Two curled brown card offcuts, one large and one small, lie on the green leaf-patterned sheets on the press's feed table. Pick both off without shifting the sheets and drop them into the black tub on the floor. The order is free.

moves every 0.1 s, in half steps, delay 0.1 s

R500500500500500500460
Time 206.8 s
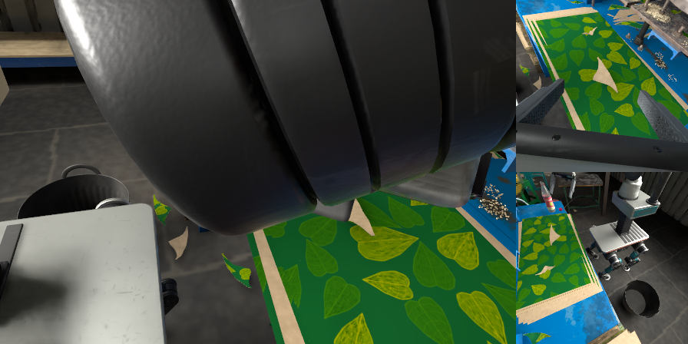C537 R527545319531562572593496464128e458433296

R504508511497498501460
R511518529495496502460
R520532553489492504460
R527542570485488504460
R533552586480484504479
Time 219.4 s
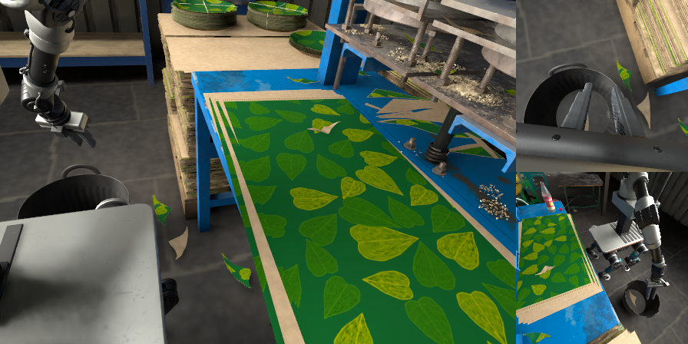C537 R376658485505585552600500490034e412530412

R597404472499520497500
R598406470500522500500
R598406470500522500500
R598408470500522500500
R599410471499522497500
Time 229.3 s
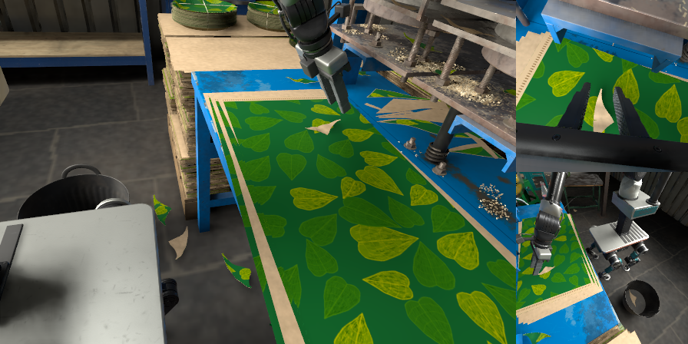C537 R560586441551583525545500410040e486476362

R512540508
R508538506
R505536503
R503532499
R503522499
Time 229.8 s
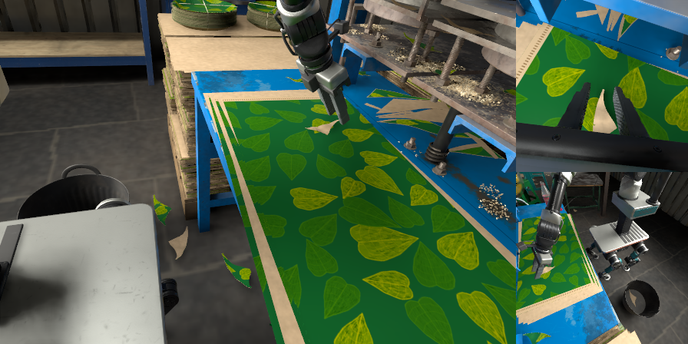C537 R562595442550583527548500412040e488484364

R500510500
hold
R497500501500500500497
hold
R500500500500500500497
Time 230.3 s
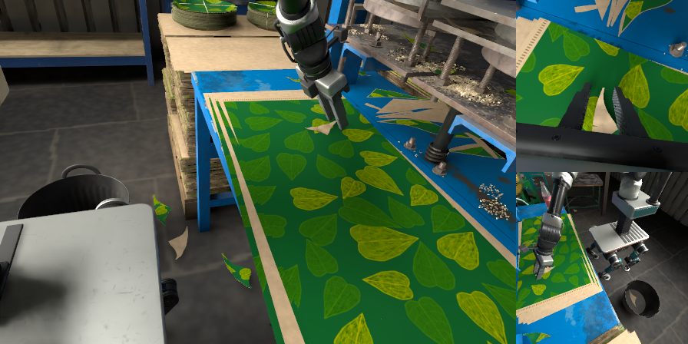C537 R562598442550583527547500412037e488486364

hold
R500500500500500500497
R500502500
R500502500500500500497
hold
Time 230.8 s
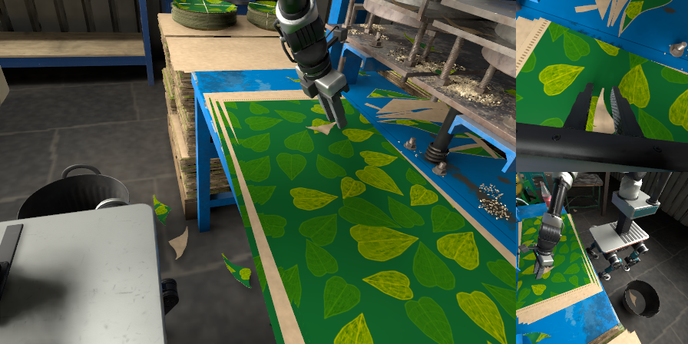C537 R562598442550583527547500412031e488486365

R500500500500500500497
hold
R500500500500500500497
hold
R500500500500500500497
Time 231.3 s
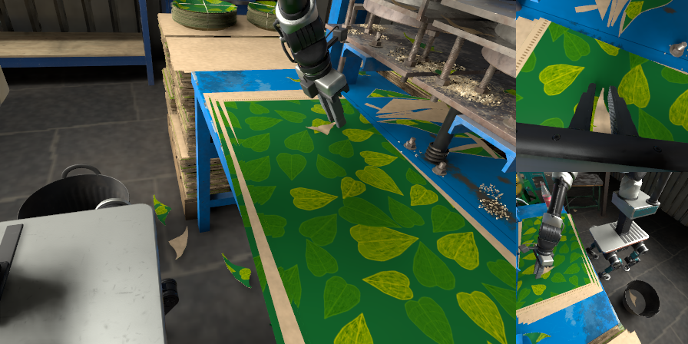C537 R562598442550583527547500412023e488486365

hold
R500500500500500500497
hold
R500502500500500500497
hold
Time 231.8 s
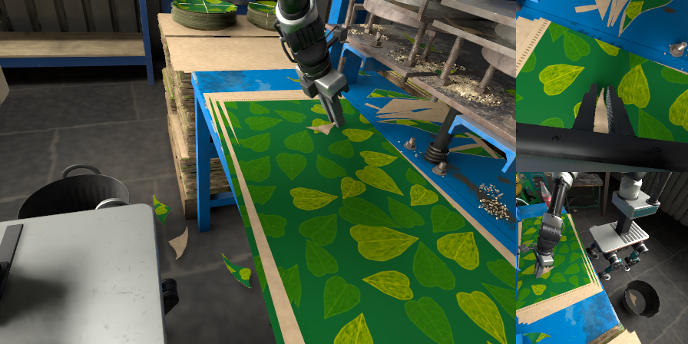C537 R562598442550583527547500412017e488486365

R500500500500500500497
hold
R500500500500500500497
hold
hold
